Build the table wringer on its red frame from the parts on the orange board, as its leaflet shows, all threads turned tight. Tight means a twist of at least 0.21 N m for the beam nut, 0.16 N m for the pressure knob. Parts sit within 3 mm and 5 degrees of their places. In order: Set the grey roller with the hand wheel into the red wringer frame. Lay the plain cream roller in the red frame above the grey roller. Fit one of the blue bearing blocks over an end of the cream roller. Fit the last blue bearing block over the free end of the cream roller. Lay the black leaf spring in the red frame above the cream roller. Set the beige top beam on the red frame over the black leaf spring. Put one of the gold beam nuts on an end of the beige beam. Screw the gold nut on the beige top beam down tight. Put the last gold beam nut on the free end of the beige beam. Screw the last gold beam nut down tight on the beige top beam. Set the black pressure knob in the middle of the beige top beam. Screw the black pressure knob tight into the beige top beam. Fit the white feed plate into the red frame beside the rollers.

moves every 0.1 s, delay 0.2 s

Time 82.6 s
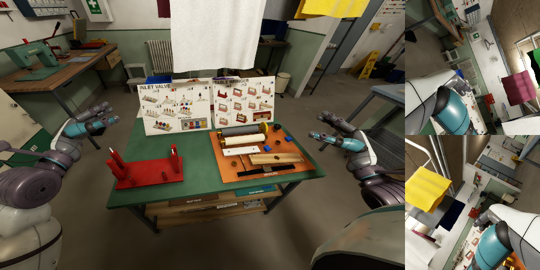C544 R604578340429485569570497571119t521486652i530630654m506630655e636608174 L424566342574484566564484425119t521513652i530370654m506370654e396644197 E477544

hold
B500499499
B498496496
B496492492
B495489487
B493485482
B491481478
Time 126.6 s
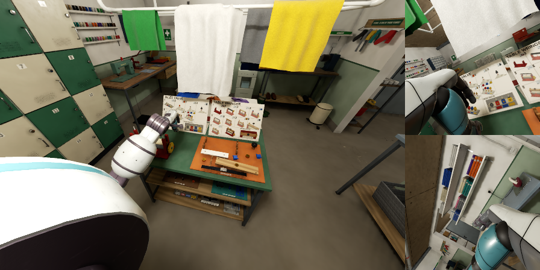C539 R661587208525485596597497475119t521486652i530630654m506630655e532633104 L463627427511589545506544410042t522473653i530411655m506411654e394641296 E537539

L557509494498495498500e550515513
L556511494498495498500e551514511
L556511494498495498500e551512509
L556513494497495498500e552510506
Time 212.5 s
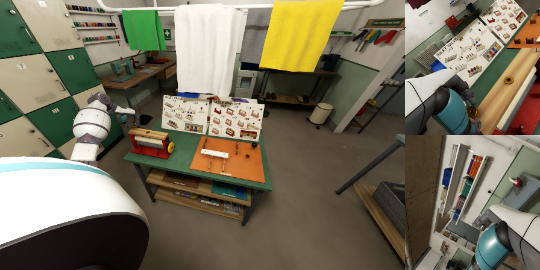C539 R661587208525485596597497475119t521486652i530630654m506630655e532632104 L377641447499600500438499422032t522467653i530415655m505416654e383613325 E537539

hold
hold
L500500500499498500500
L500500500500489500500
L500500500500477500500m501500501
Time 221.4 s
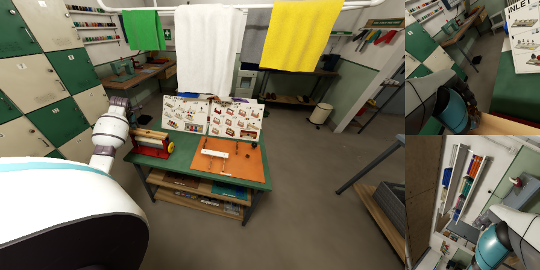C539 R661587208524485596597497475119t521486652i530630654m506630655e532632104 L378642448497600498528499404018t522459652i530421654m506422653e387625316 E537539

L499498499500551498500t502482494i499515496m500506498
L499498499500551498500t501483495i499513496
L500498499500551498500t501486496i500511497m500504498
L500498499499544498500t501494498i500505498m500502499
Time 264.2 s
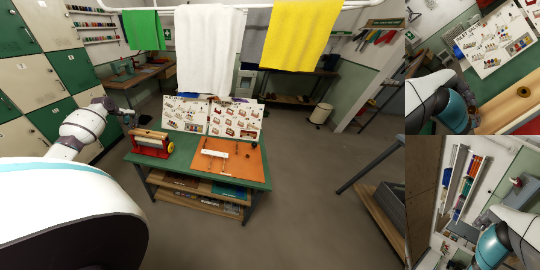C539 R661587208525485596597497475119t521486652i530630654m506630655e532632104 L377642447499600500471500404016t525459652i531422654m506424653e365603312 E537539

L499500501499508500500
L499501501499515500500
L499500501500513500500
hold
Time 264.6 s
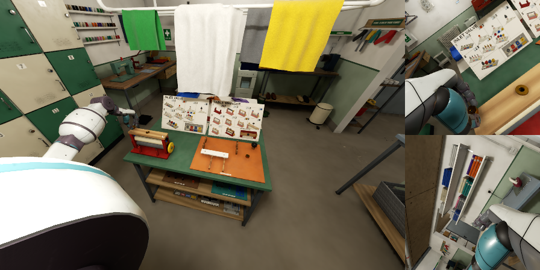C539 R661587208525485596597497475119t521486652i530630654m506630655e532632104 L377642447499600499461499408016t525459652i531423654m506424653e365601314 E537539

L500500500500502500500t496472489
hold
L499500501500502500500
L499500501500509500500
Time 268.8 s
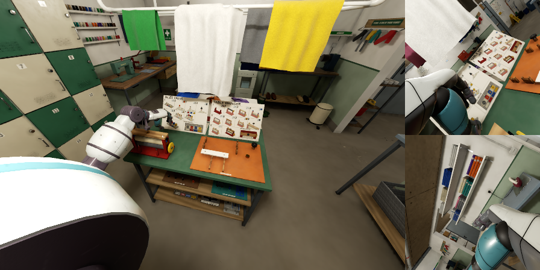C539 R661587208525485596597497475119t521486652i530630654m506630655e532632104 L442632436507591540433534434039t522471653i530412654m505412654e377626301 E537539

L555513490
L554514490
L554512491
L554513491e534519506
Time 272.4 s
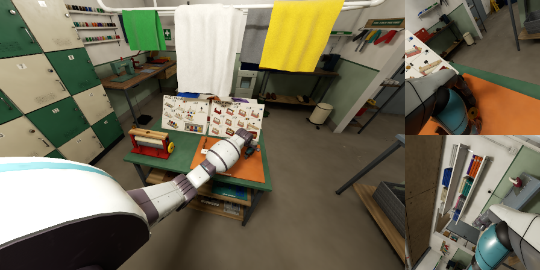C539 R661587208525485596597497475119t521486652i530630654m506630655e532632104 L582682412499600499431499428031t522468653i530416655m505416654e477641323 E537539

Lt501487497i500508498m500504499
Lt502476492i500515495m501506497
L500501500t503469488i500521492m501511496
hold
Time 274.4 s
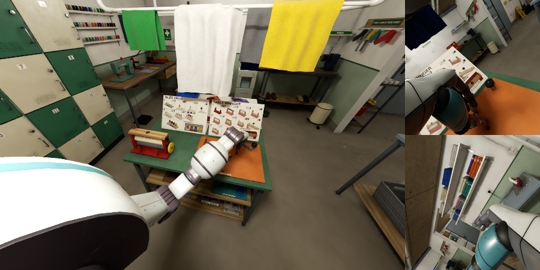C539 R661587208525485596597497475119t521486652i530630654m506630655e532632104 L564659413507597524444524421014t522459654i530425655m505425655e458648315 E537539

L484512498493504503500t500504500i500496500m500496500
L475519498488507504500t500508500i500492500m500492500
L472524497486508505500t500510500i500490500m500490500
L473526498487508504500t500509500i500491500m500491500
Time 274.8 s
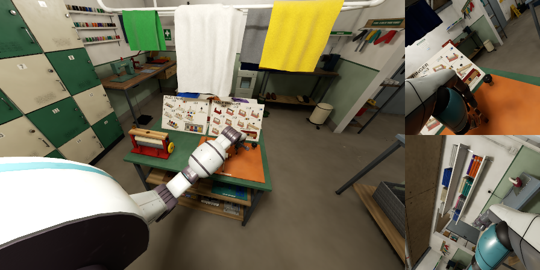C539 R661587208525485596597497475119t521486652i530630654m506630655e532632104 L559663412504599515438515423021t522463654i530421655m505421655e454647317 E537539

L479528498490506503500
L488527499494503502500
L495525498497501501500
L499515495
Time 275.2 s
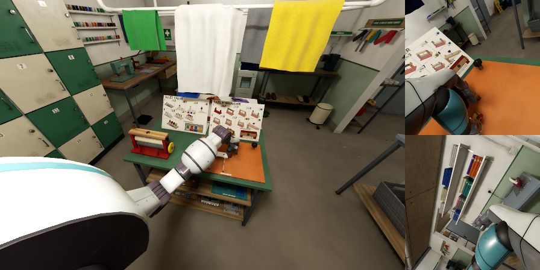C539 R661587208524485596597497475119t521486652i530630654m506630655e532632104 L550673411500600502432502427038t521471653i530413655m505413655e449646319 E537539

L498507492
L497501490
L497501489
L498499491
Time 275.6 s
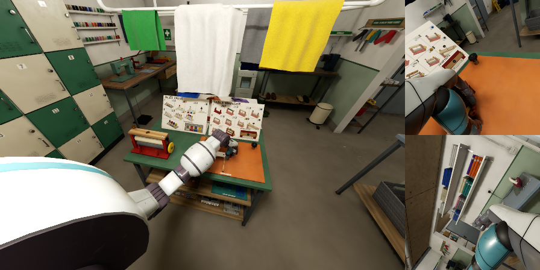C539 R661587208525485596597497475119t521486652i530630654m506630655e532632104 L549679408500600500431500427039t521471653i530412655m505412655e447647318 E537539

L498500492
L498499492
L498500492
L499499495
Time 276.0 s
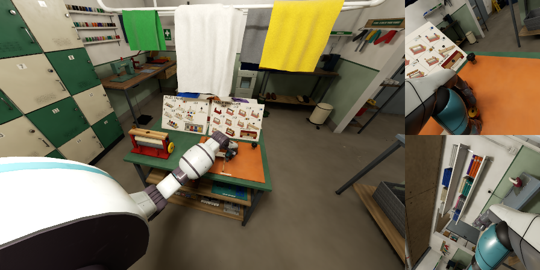C539 R661587208525485596597497475119t521486652i530630654m506630655e532632104 L548679404500600500431500427039t521471653i530412655m505412655e444649315 E537539

L500498499
L502489505
L503481509
L503476511
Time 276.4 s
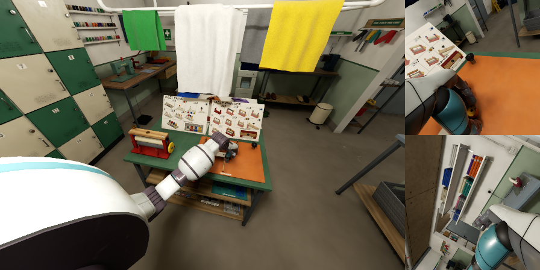C539 R661587208525485596597497475119t521486652i530630654m506630655e532632104 L548678403500600500432500427039t521471653i530412655m505412655e444649314 E537539

L503479509
L502487506
L501495502
hold
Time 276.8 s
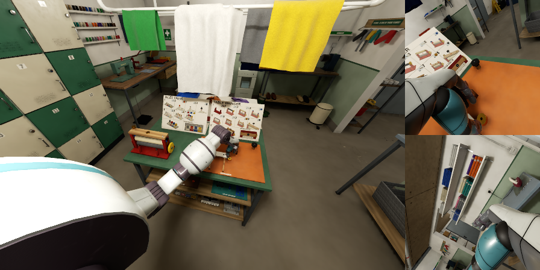C539 R661587208525485596597497475119t521486652i530630654m506630655e532632104 L549669407500600500431500427039t521471653i530412655m505412655e446646319 E537539

hold
hold
hold
L500510499
L500519497
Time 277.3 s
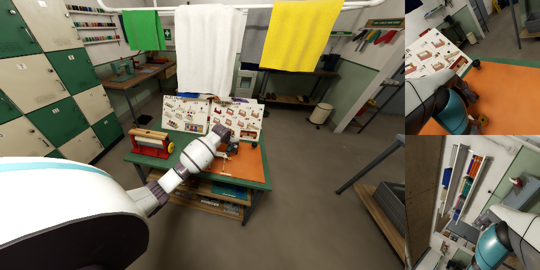C539 R661587208525485596597497475119t521486652i530630654m506630655e532632104 L549668407500600500432500427039t521471653i530412655m505412655e447646320 E537539

L500526496
L499526497t500496500i500503500m500502500
L499525499t500493500i500507500m500506500
L500520500t500493500i500510500m500509500
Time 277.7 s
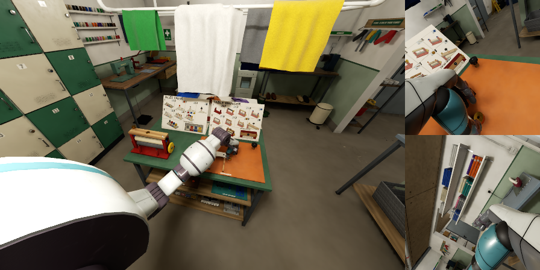C539 R661587208525485596597497475119t521486652i530630654m506630655e532632104 L549676406500600500431500427039t521471653i530412655m505412655e446648316 E537539

L500511500t500494500i500507500m500511500
Lt500495500i500506500m500506500
Lt500495500m500504500
Lt500494498i499505498m501502499
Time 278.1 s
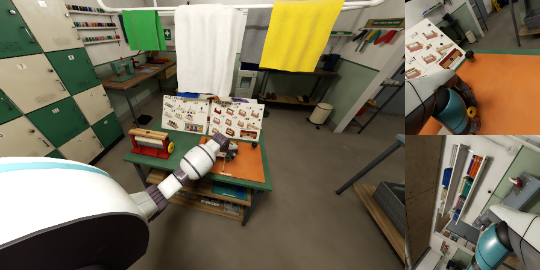C539 R661587209525485596597497475119t521486652i530630654m506630655e532632104 L549682406500600500432500427024t521465654i530421655m505420655e446648315 E537539

Lt501484495i499512496m501506498
Lt502477492i499516494m501508496
Lt502479494i500513496m500506497
Lm500506497
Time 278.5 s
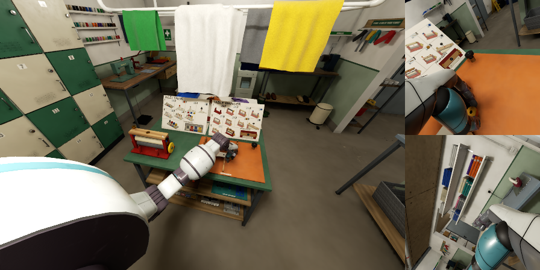C539 R661587209525485596597497475119t521486652i530630654m506630655e532632104 L549683406500600500432500427020t521464653i530424655m506424654e446649315 E537539

Lt502481495m500506498
hold
L500500500501500500500t502483495i499511497
L498489501502499500500t502484495i499510497
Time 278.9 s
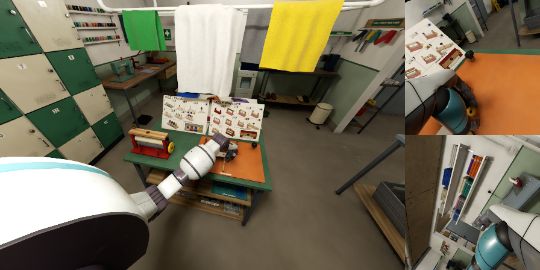C539 R661587209525485596597497475119t521486652i530630654m506630655e532632104 L549683406500600500432500427018t521462653i531424654m505424654e446649315 E537539

L494476501504498499500t502485496m501506498
L480468502509495498500t501491498i499506498m501504499
L466471502513492497500t501492498
L457474503515490496500t501490497
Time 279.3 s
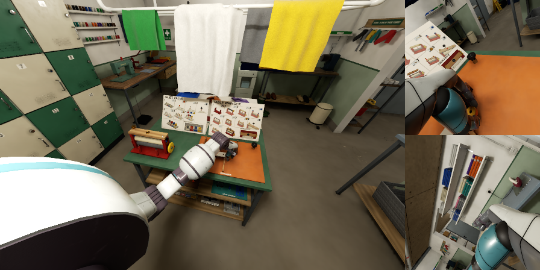C539 R661587208525485596597497475119t521486652i530630654m506630655e532632104 L547676406501600504433504426018t522462653i531424655m506424655e442649314 E537539

L455475504516490495500t501489497i499507498m500504498
L453476505515490494500t501488497
L452476505514489494500t501487497i499508498m500505498
L451476506511489495500t501486496i500509497
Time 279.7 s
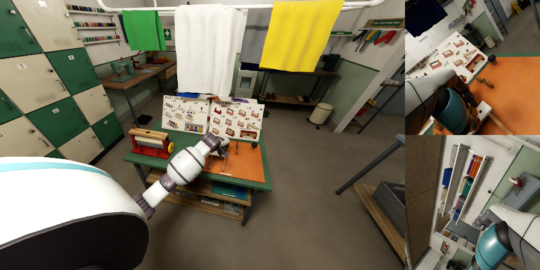C539 R661587208524485596597497475119t521486652i530630654m506630655e532632104 L533666409505597523443522421019t521463653i530424655m506424655e431652306 E537539

L450476507507489496500
L450476508503489496500
L450477508500489496500
L449477508499489496500
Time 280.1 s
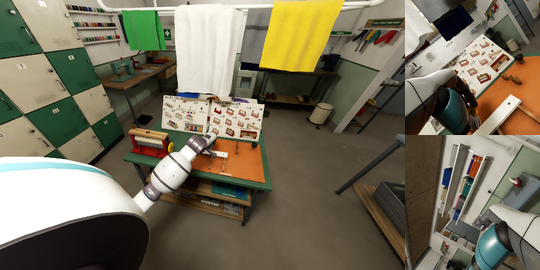C539 R661587208524485596597497475119t521486652i530630654m506630655e532632104 L510654412508592539460539417018t521462653i531424655m505424655e417654293 E537539

L449476509499489496500
L448478508499489496500
L448479509499489496500
L448481508499489497500
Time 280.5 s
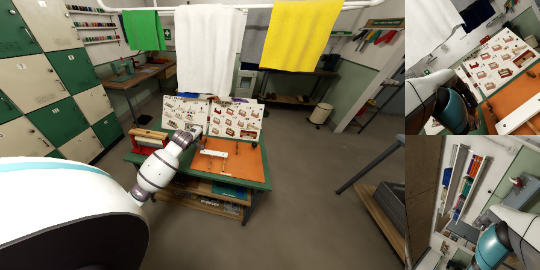C539 R661587208524485596597497475119t521486652i530630654m506630655e532632104 L489645416508592539476540412018t521462653i531424655m505424655e410652290 E537539

L449480509499489497500
L448481509494489498500
L448482511489488499500
L448484512485488500500
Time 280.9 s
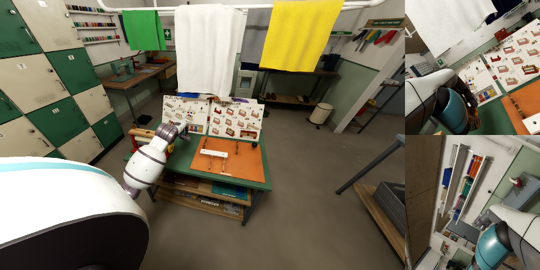C539 R661587208524485596597497475119t521486652i530630654m506630655e532632104 L470637419507592539490540409018t521462653i531424655m505424655e406651289 E537539

L449489512483489501500
L451494511483490502500
L455501510484490503500
L468511508486492503500
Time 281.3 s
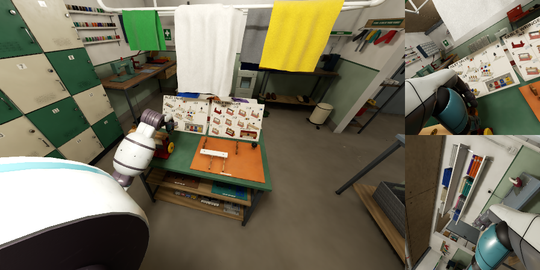C539 R661587208524485596597497475119t521486652i530630654m506630655e532632104 L448632423503597522505522403018t521462653i531424655m505424655e402645299 E537539

L482516505490494502500
L493513502494496502500
L498504501
hold
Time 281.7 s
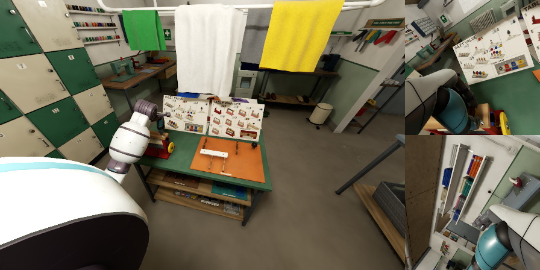C539 R661587208525485596597497475119t521486652i530630654m506630655e532632104 L433636425499600502517502402018t521462653i531424655m505424655e400639307 E537539

hold
L505501495
L508503491499501499500
L507506492
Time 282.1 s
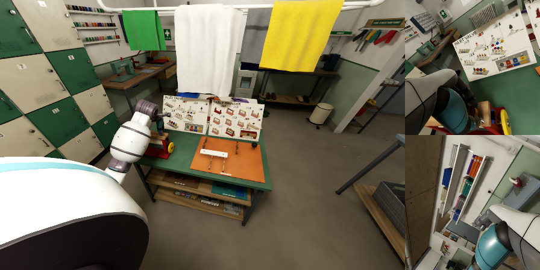C539 R661587208525485596597497475119t521486652i530630654m506630655e532632104 L433637425498600501518501402018t521462653i531424655m505424655e399639308 E537539

L504506497
L502505499
L502502500
L500501501e497498501
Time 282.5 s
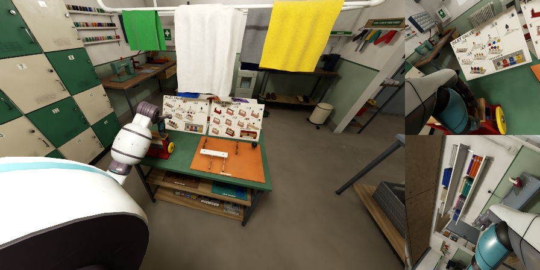C539 R661587208525485596597497475119t521486652i530630654m506630655e532632104 L436639423499600500517500401018t521462653i531424655m505424655e400640306 E537539

L499500501
L498500500t502486496m501506497
L498500499
L499500498
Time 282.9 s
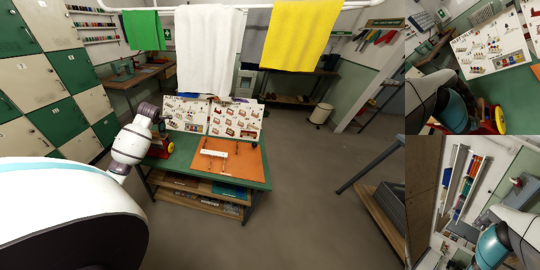C539 R661587208525485596597497475119t521486652i530630654m506630655e532632104 L436639423499600500517500401018t521462653i531424654m505424655e399640306 E537539

L501500498i499509497
L501501500t501485496i499510497
L501503501
Lt502484496
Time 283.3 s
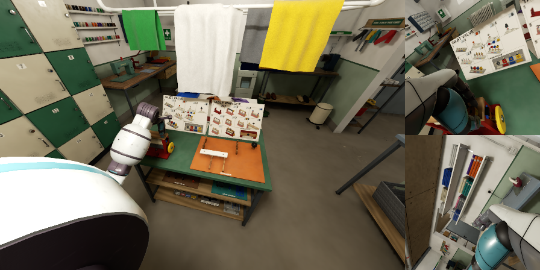C539 R661587208525485596597497475119t521486652i530630654m506630655e532632104 L436639422499600500517500401018t522462653i531424655m506424654e399640305 E537539

L500501500
hold
hold
L500503500t501489497i499507498m500505498
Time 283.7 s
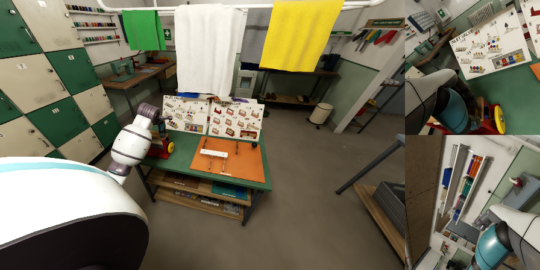C539 R661587208525485596597497475119t521486652i530630654m506630655e532632104 L436640422499600500517500401018t523462653i531424655m506424654e399640305 E537539

L500506500500502500500t500496499i500503499m500502499
L500505500500511500500t500499500i500501500m500501500
L500502500500524500500t500499500i500501500
L500501499499540500500m500501500
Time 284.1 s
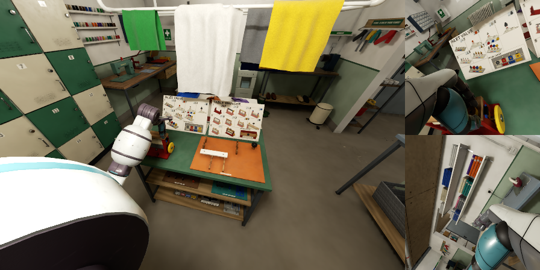C539 R661587208525485596597497475119t521486652i530630654m506630655e532632104 L436641422499600500516500401018t523462653i531424655m505424654e399641304 E537539

L499501498499551499500
L498500499499556498500e468471508
L498499499499556498500m501502499
L499498500500556498500t499497499e485469526
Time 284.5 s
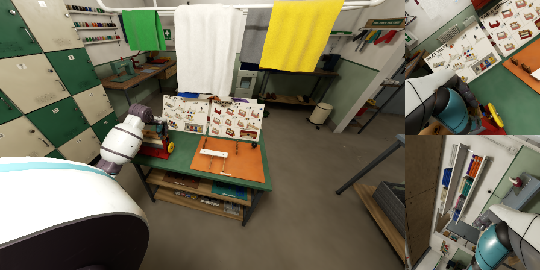C539 R661587208524485596597497475119t521486652i530630654m506630655e532632104 L436642422497600500466499406020t523464654i531424655m505423655e388634303 E537539

L499499500499555499500i500502499
L499499500499556499500m500503499
L498498500499557499500t498498499i500500499m500501499e507464546
L498498501498549499500t498501499i500495500m500497499
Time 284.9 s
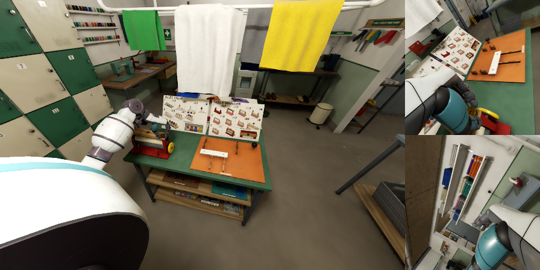C539 R661587208525485596597497475119t521486652i530630654m506630655e532632104 L435642421498600500409498459020t524464653i531424655m506423655e381621313 E537539

L499498501498536500500t497504499i500490500m501493499e509472533
L500498501499513500500t497505499i499490500m500491499e499483513
L500497500499488500500t497504500i499495501m500495501
L500498499500466500500t499502500i499499500
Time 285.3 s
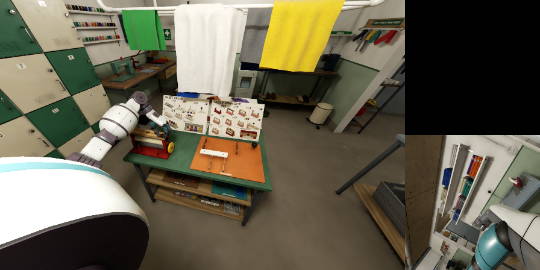C539 R661587208525485596597497475119t521486652i530630654m506630655e532632104 L435642421499600501404499526025t522466653i531420654m506421654e383608328 E537539

L500499499500452500500t501500501i500501500
L500500499501446500500e488532455
L501500500501445500500
L501500500502446500500e501532462
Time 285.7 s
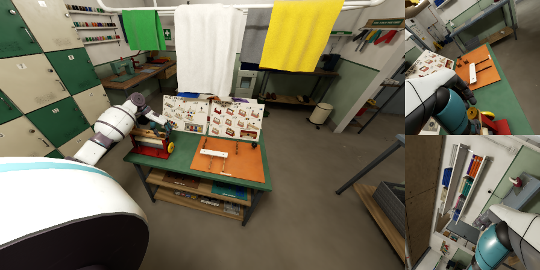C539 R661587208524485596597497475119t521486652i530630654m506630655e532632104 L435641422498600499401498488034t520469653i530415654m506416654e378612320 E537539

L501500501502447500500t500499500
L501500500502447500500e516529478
L501500501502446500500
L501501501502445501500t500497500i500502500m500503500
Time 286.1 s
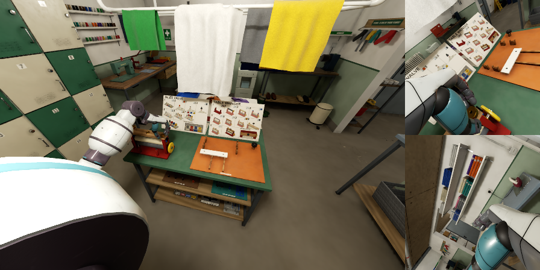C539 R661587208525485596597497475119t521486652i530630654m506630655e532632104 L435641422499600499437498422033t521469653i530415654m506416654e378624306 E537539

L501502501501444501500t500495500i500504500m500505500
L501500501501449501500t500495500i500504500m500505500
L501500501501459502500t500495500i500504500m500505500
L501501501500477502500i500504500
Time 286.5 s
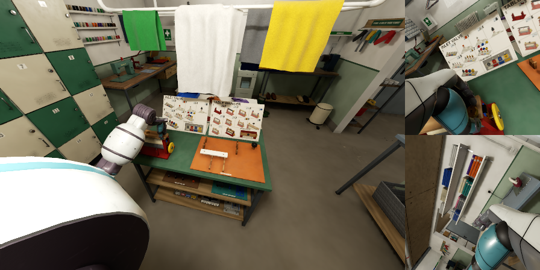C539 R661587209525485596597497475119t521486652i530630654m506630655e532633105 L435642422501600499511499401028t521466653i530417654m506418655e390635304 E537539

L500501500500502502500t500496499i500502500m500501500
L499501499500526501500t501487496i500506498m500504498
L498500498500544501500t502480493i499510496m500506497
L498499499500552500500t501484495i499509497
